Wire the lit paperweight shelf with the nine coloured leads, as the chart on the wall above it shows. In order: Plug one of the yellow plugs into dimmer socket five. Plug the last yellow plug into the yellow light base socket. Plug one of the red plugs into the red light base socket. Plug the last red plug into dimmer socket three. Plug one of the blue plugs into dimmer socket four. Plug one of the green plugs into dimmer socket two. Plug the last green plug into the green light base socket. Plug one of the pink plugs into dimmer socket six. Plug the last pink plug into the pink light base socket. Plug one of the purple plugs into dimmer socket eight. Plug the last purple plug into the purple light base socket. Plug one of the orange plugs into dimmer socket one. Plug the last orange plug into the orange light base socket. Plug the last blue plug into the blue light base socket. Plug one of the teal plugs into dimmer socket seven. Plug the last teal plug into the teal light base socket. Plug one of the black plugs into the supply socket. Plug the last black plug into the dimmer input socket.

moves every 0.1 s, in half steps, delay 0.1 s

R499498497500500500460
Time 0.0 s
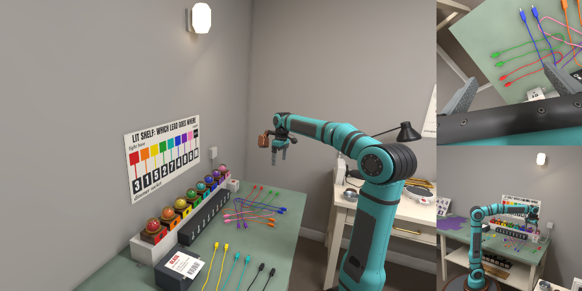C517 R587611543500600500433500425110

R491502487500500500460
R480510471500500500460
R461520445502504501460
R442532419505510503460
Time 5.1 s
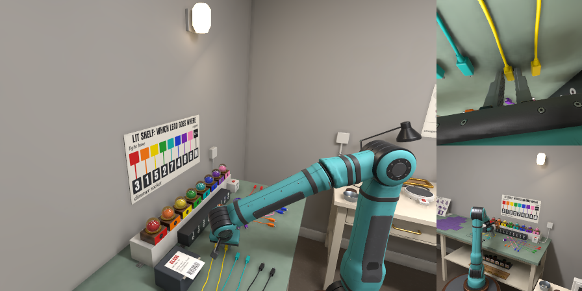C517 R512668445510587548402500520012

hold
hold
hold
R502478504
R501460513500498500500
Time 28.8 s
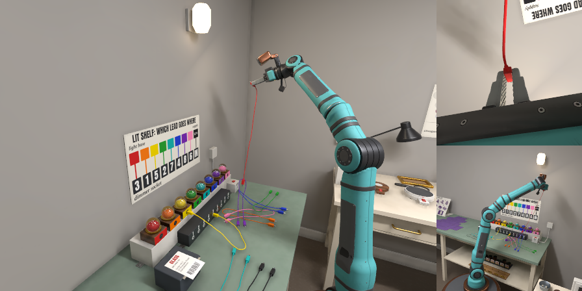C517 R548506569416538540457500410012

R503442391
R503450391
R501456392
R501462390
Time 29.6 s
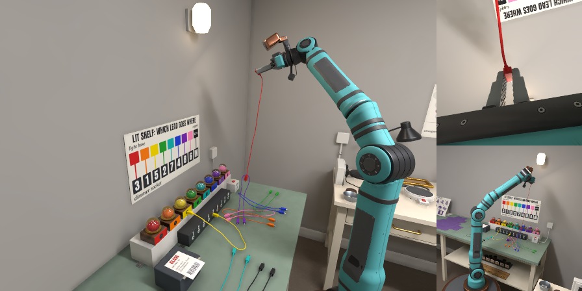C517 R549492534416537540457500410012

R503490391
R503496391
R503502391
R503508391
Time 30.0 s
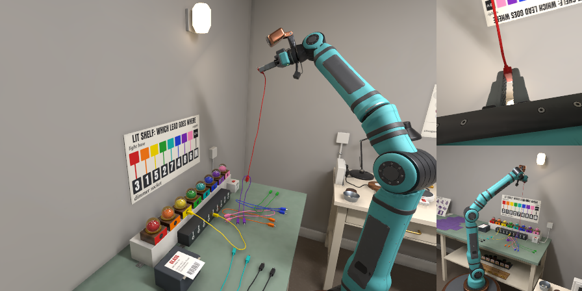C517 R549491514416537540457501410012

R504512392
R504518392
R504524392
R503530393
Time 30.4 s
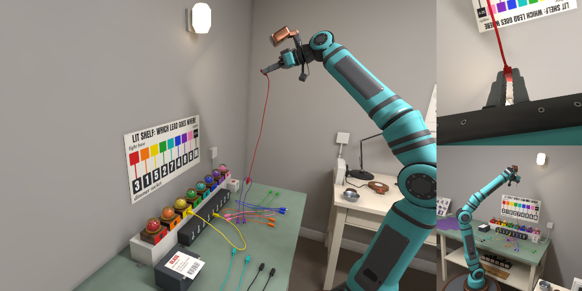C517 R549493499416537540457501410012

R503536393
R503542393
R504548392
R505552394
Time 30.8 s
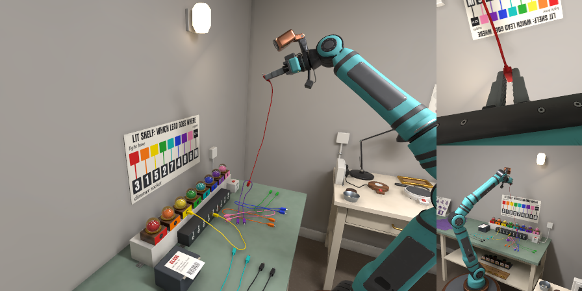C517 R549501479417537540457501410012

R504554399
R505560413
R504564429
R503552454
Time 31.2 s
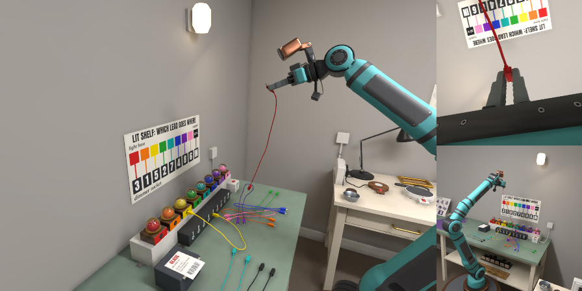C517 R549509465417537541457501410012

R500530474
hold
hold
R500500500
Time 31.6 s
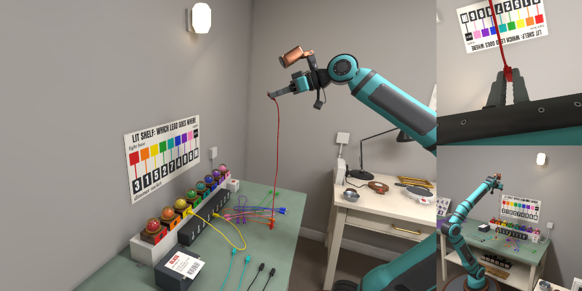C517 R549515461416537540457501410012

hold
hold
hold
hold
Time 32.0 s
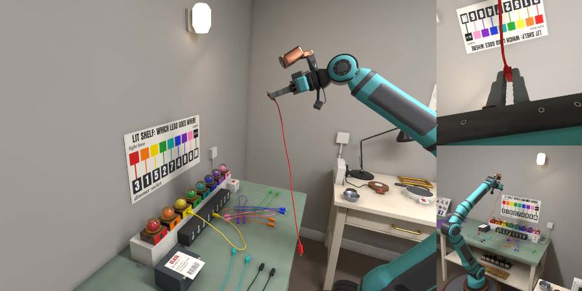C517 R550515461416537540457501410012

hold
hold
hold
hold
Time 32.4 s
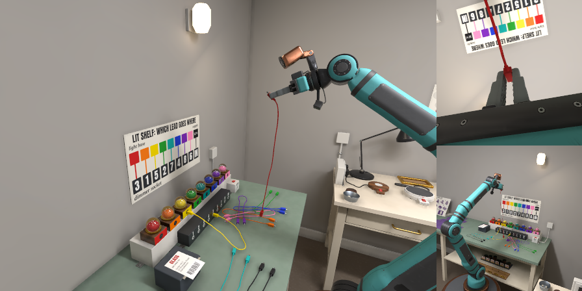C517 R550515461416537540457501410012

hold
hold
hold
hold
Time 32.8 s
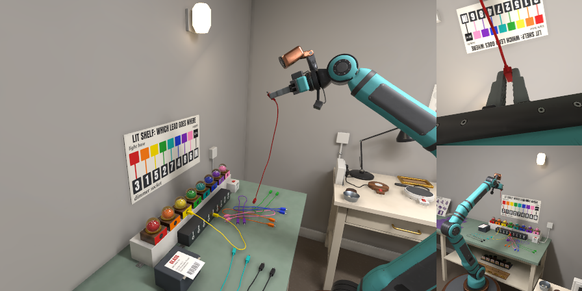C517 R550515461416537540457501410012

hold
hold
hold
hold
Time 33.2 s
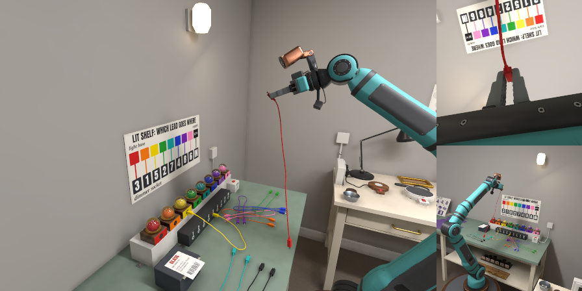C517 R550515461416537540457501410012

hold
hold
hold
hold
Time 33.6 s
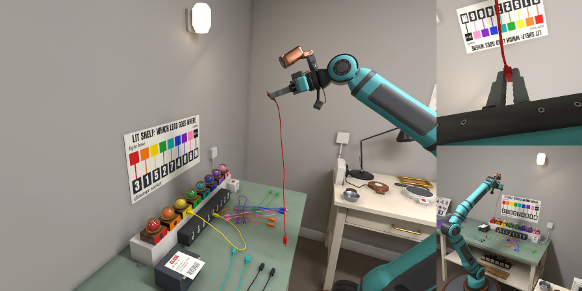C517 R550515461416537540457501410012

hold
hold
hold
hold
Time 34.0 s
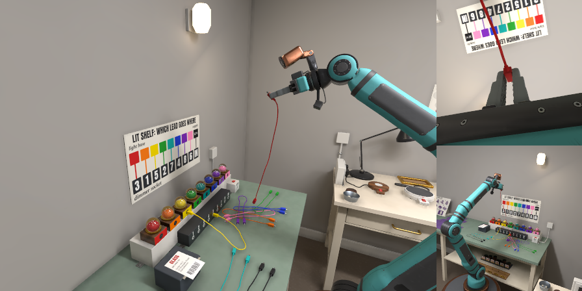C517 R550515461416537540457501410012

hold
hold
hold
hold
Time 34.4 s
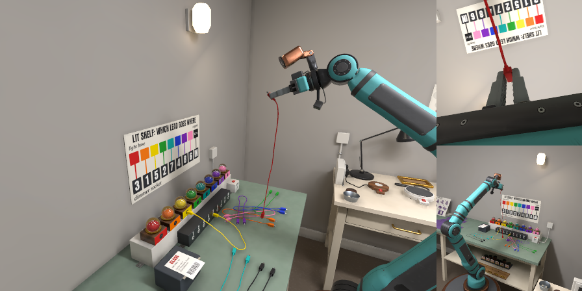C517 R550515461416537540457501410012

hold
hold
hold
hold
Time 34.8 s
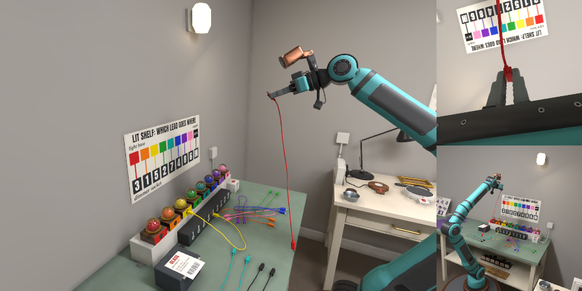C517 R550515461416537540457501410012

hold
hold
hold
hold
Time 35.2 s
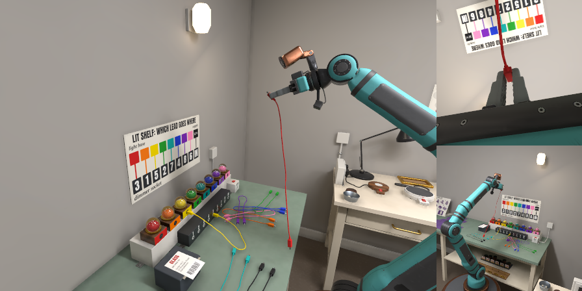C517 R550515461416537540457501410012

hold
hold
hold
hold
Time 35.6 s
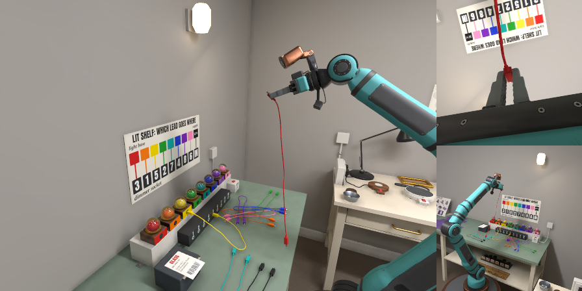C517 R550515461416537540457501410012

hold
hold
hold
hold
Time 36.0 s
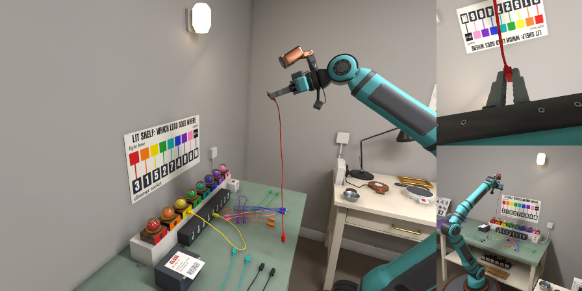C517 R550515461416537540457501410012

hold
hold
hold
hold
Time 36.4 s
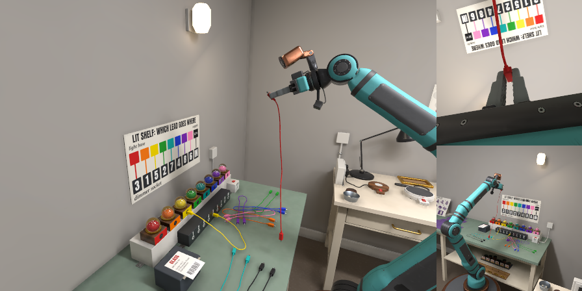C517 R550515461416537540457501410012

hold
hold
hold
hold
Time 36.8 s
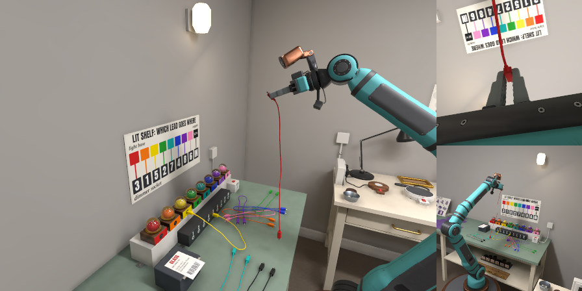C517 R550515461416537540457501410012

hold
hold
hold
hold
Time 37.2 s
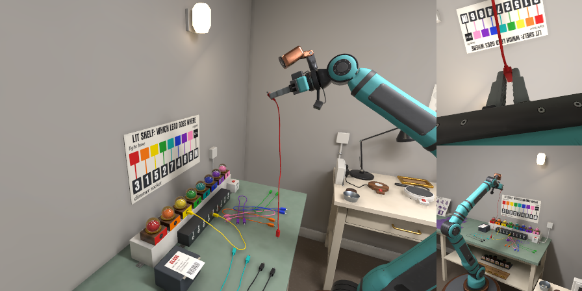C517 R550515461416537540457501410012

hold
hold
hold
hold
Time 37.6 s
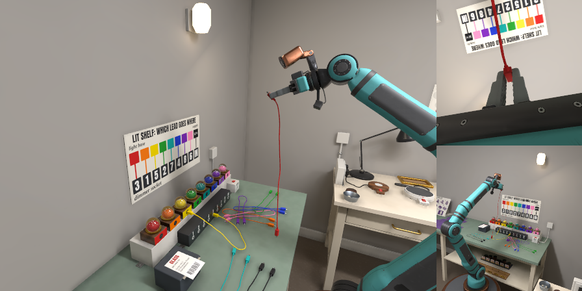C517 R550515461416537540457501410012

hold
hold
hold
hold
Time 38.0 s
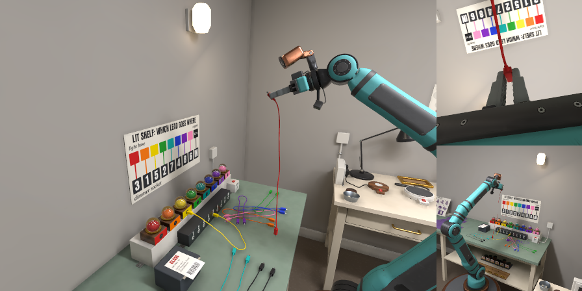C517 R550515461416537540457501410012

hold
hold
hold
hold
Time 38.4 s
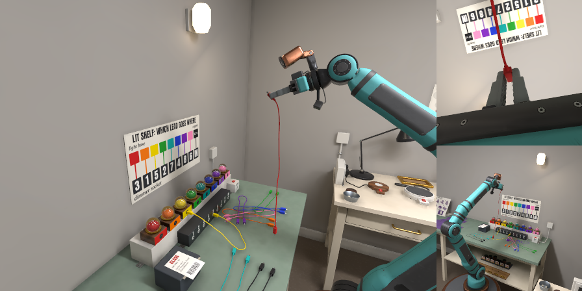C517 R550515461416537540457501410012

hold
hold
hold
hold
